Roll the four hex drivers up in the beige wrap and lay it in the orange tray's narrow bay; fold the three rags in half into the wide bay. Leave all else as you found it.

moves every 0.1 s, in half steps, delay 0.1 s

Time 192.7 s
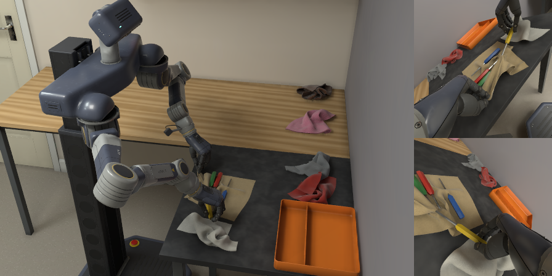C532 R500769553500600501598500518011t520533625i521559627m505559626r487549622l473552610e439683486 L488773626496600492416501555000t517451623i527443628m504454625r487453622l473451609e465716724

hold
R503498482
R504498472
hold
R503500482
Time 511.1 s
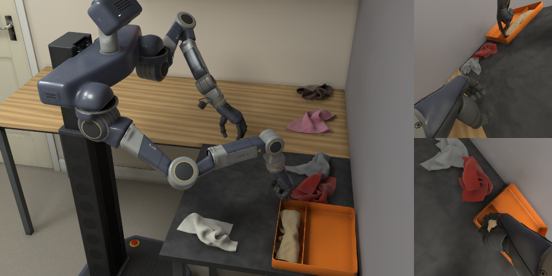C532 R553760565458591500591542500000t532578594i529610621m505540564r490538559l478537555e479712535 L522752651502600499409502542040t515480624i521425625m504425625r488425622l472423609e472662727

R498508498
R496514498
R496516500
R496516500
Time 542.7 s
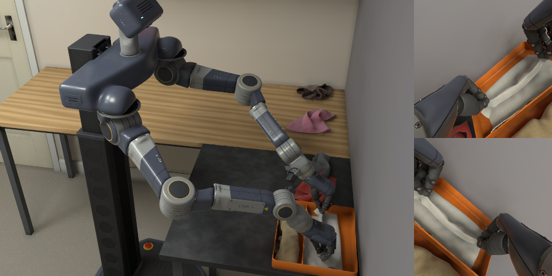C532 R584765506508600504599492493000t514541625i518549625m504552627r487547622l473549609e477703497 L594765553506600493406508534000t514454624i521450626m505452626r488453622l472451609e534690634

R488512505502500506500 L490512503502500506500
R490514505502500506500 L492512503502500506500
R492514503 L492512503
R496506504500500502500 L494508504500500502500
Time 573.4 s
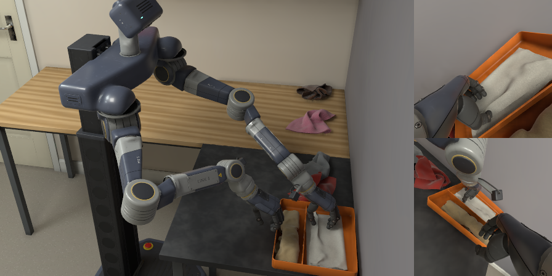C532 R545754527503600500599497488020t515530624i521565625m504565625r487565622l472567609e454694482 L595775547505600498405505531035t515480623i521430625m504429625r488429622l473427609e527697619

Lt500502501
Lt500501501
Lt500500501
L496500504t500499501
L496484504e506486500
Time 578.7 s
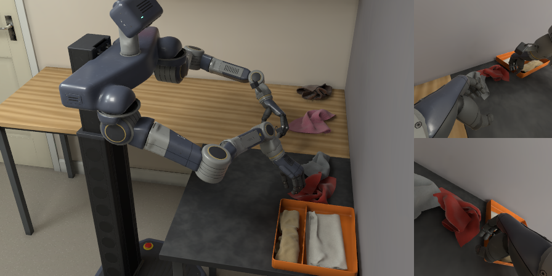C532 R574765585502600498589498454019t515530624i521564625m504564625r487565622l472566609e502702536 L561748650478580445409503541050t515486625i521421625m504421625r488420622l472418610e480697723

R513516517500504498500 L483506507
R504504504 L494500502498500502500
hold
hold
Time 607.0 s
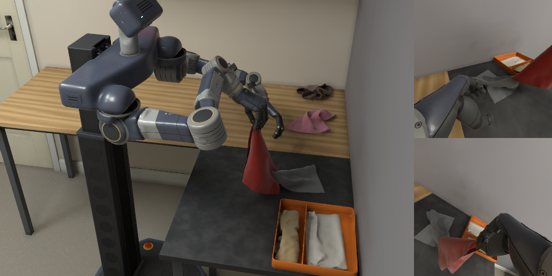C532 R540699586513599496595486471000t514539625i521550626m504550626r487547621l472549610e498661518 L558749651475576440409503541050t515486625i521421625m504421625r488420622l472418609e476701723

hold
hold
hold
hold
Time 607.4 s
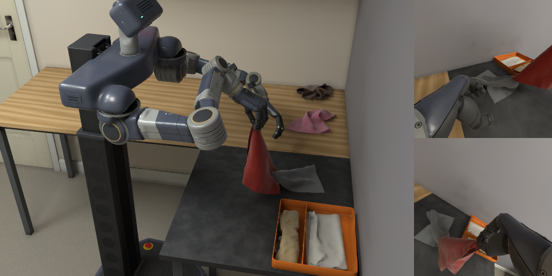C532 R540699586513599496595486471000t514539625i521550626m504550626r487547621l472549610e498661518 L558749651475576440409503541050t515486625i521421625m504421625r488420622l472418609e476701723

hold
hold
hold
hold
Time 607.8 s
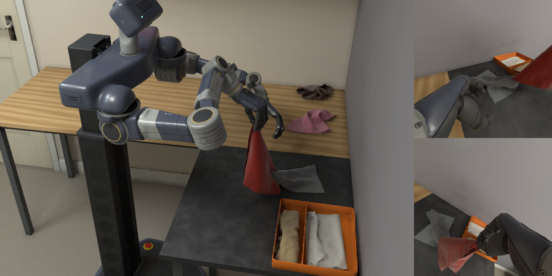C532 R540699586513599496595486471000t514539625i521550626m504550626r487547621l472549610e498661518 L558749651475576440409503541050t515486625i521421625m504421625r488420622l472418610e476701723

hold
hold
hold
hold
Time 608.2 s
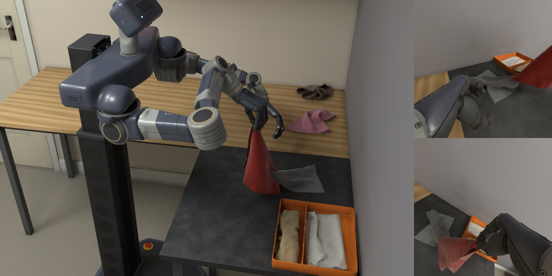C532 R540699586513599496595486471000t514539625i521550626m504550626r487547621l472549610e498661518 L558749651475576440409503541050t515486625i521421625m504421625r488420622l472418609e476701723

hold
hold
hold
L518500479508504495500t500493500i500505500m500505500r500508500l500507500
L537502459519510489500r500510500l500510500e567476491
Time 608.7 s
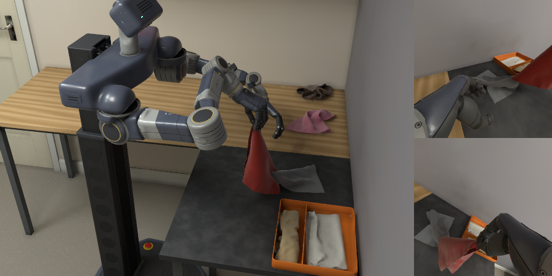C532 R540699586513599496595486471000t514539625i521550626m504550626r487547621l472549610e498661518 L558749651475576440409503541050t515486625i521421625m504421625r488420622l472418609e476701723

L542504451521512490500i500505500m500505500r500505500l500503500e577470486
L540508453519510489500t500495500i500505500m500505500r500504500l500503500e572474481
L536510455517510487500i500505500m500505500r500502500e568478477
L533510456517510489500t500495499i500502500m500501500e562480475
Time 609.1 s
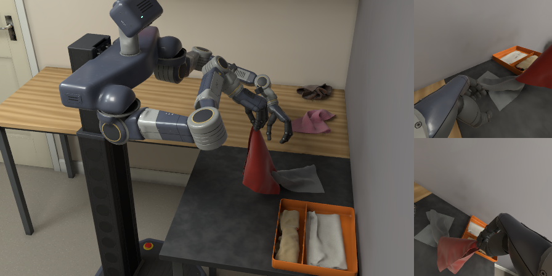C532 R540699586513599496595486471000t514539625i521550626m504550626r487547621l472549610e498661518 L567751642477585454413503549036t515478625i521427625m504427625r488428622l472425610e491696720

L531510458517508489500t500499500i500501500m500501500
L527512456515508489500
R496500498 L525516458513508491500
L523518460513508491500
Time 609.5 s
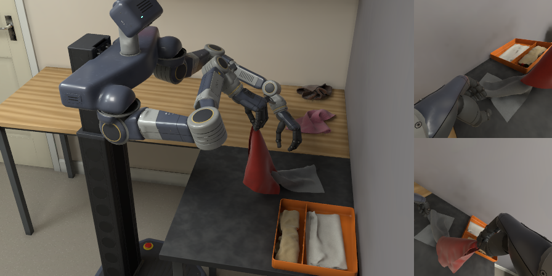C532 R540699586513599496595486471000t514539625i521550626m504550626r487547621l472549610e498661518 L575754633481592466417503556030t515476624i521430625m504430625r488430622l472428610e504692714

L519518461513506491500
L515518463511506491500
L513518465511506493500e537494467
L513522465509506493500e535494467
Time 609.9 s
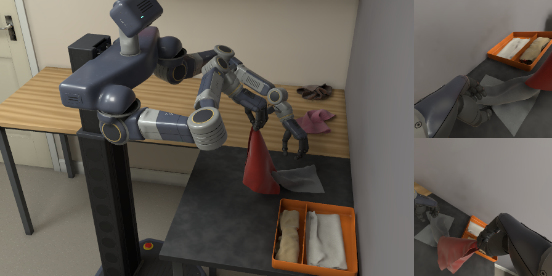C532 R540699586513599496595486471000t514539625i521550626m504550626r487547621l472549610e498661518 L580759625485596476420503560031t515476625i521430625m504430625r488430622l472428610e513691707

L511526467509506493500
L507528466509506493500
L505532466506506494500
L502530470504504494500
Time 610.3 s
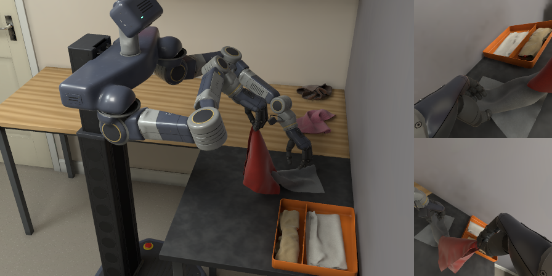C532 R540699586513599496595486471000t514539625i521550626m504550626r487547621l472549610e498661518 L583765618488598483423502564031t515476625i521430625m504430625r488430622l472428610e520690700

L499518482502502496500
hold
hold
hold
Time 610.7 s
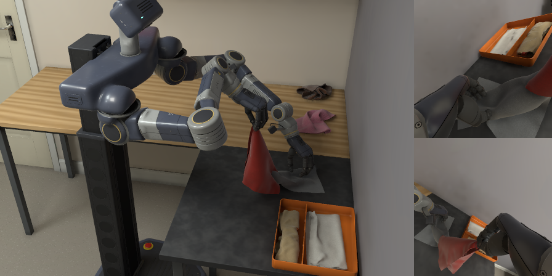C532 R540699586513599496595486471000t514539625i521550626m504550626r487547621l472549610e498661518 L584770614490598485425502566031t515476625i521430625m504430625r488430622l472428610e522693696

hold
hold
L498504498
L496510496
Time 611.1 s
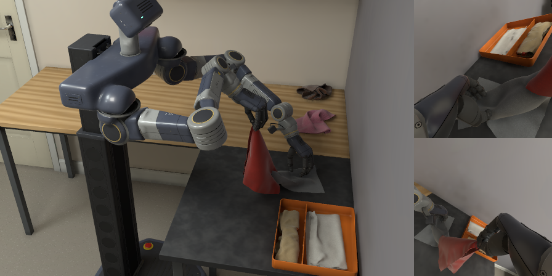C532 R540699586513599496595486471000t514539625i521550626m504550626r487547621l472549610e498661518 L584769614490598485425503566031t515476625i521430625m504430625r488430622l472428610e522693696

L496514496
L498514498
L498514498
L496514498e502504494
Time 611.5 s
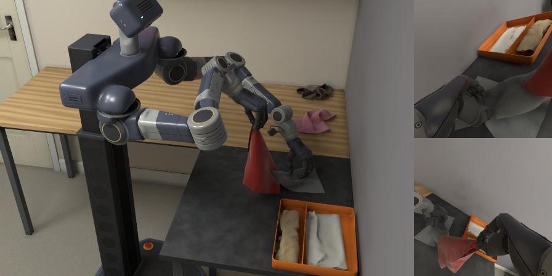C532 R540699586513599496595486471000t514539625i521550626m504550626r487547621l472549610e498661518 L583773614490598485425502566031t515476625i521430625m504430625r488430622l472428610e522695695

L496514500
L498514500
hold
L496508500
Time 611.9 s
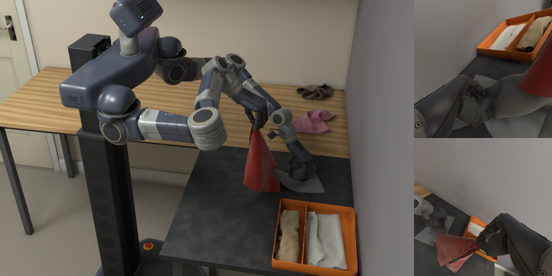C532 R540699586513599496595486471000t514539625i521550626m504550626r487547621l472549610e498661518 L584775614490598485425503566031t515476625i521430625m504430625r488430622l472428610e523696694

hold
hold
hold
R494496496
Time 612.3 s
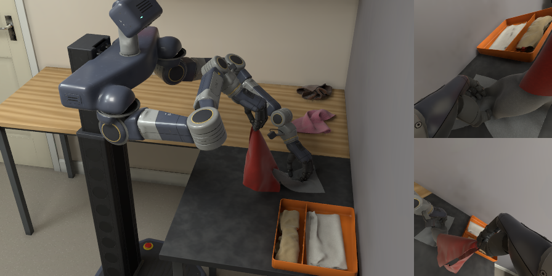C532 R540699586513599496595486471000t514539625i521550626m504550626r487547621l472549610e498661518 L584775614490598485425502566031t515476624i521430625m504430625r488430622l472428610e523696694

R489492491 Lt499499500
R487492489
R489492489
R489492489
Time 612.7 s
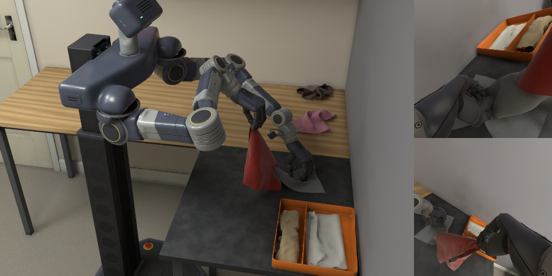C532 R538698584513599496595486471000t514539625i521550626m504550626r487547621l472549610e497661517 L584775614490598485425502566031t515476624i521430625m504430625r488430622l472428610e523696694

R487492491
R487492491
R489492489
R489492489
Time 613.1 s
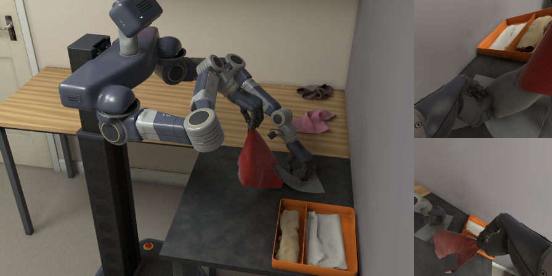C532 R536697582513599496595486471000t514539625i521550626m504550626r487547621l472549610e496661515 L584775614490598485425502566031t515476624i521430625m504430625r488430622l472428610e523696694

R489492489
R487492489
R489494491
R492496493 Lt498499499
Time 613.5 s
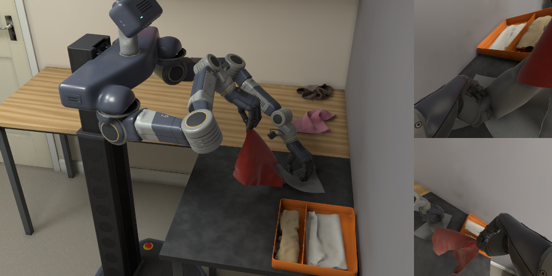C532 R533695580513599496595486471000t514539625i521550626m504550626r487547621l472549610e495660513 L584775614490598485425502566031t515476624i521430625m504430625r488430622l472428610e523696694

hold
Lt498499500
Lt499500500r500503500l500503500
Lt500495500i500503500m500501500r500505500l500506500
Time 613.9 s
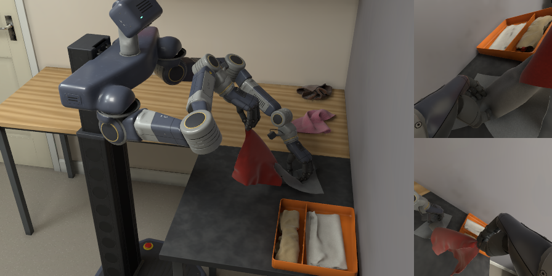C532 R533695579513599496595486471000t514539625i521550626m504550626r487547621l472549610e494660512 L584776614490598485425502566030t515476624i521430625m504430625r488430622l472428610e523696694

Lt501490498i500506499m500503499
Lt501488497i500507498m500503499r500503500
Lt500493499i500504499m500503500r500503500l500502500
Lt499500500i500501500m500501500l500502500
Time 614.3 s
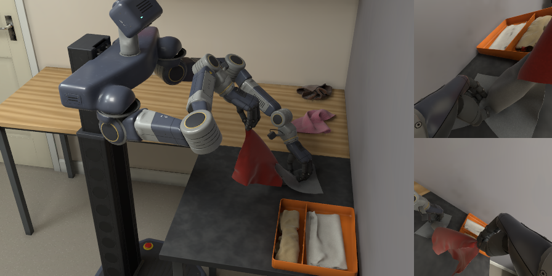C532 R533695579513599496595486471000t514539625i521550626m504550626r487547621l472549610e494660512 L584776614490598485425502566018t517468622i521436624m504433624r488435622l472433610e523696694

Lt499503502i500499501
R498500500 Lt499504501r500502500l500502500
hold
Lm500501501l500502500
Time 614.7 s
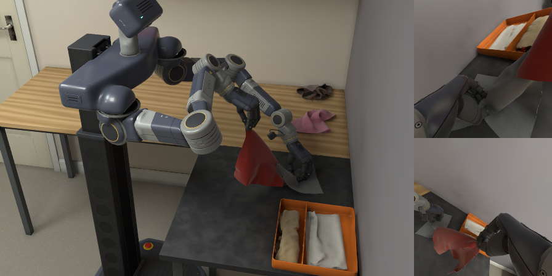C532 R533695579513599496595486471000t514539625i521550626m504550626r487547621l472549610e494660512 L584776614491598485425503566017t517467623i521435625m504434624r488437622l472435610e523696694

Lt498504501
hold
Lr500501500
hold
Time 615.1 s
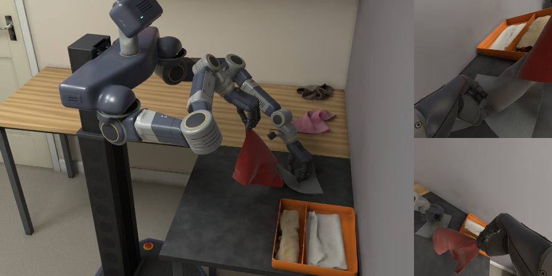C532 R533695579513599496595486471000t514539625i521550626m504550626r487547621l472549610e494660512 L584776614491598485425503566018t516468623i521435625m504435625r488439622l472437610e523696694

hold
hold
Lt499504501
hold
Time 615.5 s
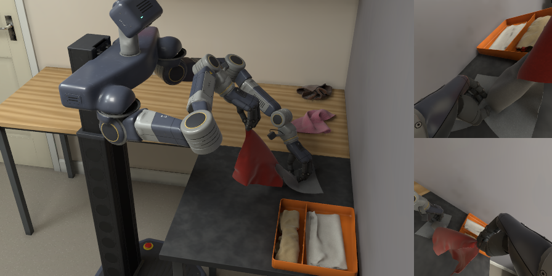C532 R533695579513599496595486471000t514539625i521550626m504550626r487547621l472549610e494660512 L584776614491598485425503566018t516468623i521435625m504435625r488439622l472437610e523696694

hold
hold
hold
hold
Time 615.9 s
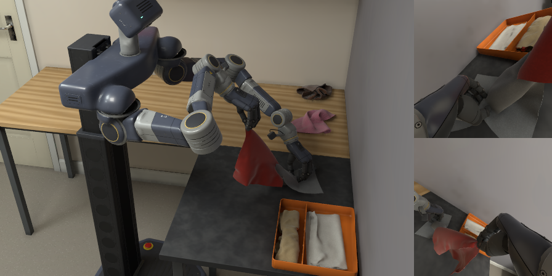C532 R533695580513599496595486471000t514539625i521550626m504550626r487547621l472549610e494660512 L584776614490598485425503566019t517469623i521435625m504435625r488439622l472437610e523696694

hold
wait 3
R494494498e492484495
R490492493e487476491
R489490491e485478489
